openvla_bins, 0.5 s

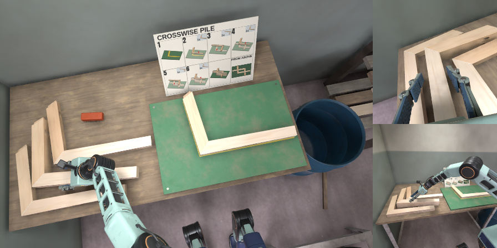R -480 209 971, -73 26 63, -8 -95 29, 64. Base. Camera 1061, -2 -28 -96

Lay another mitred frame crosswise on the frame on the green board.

123 131 140 130 128 128 118 128 128 128
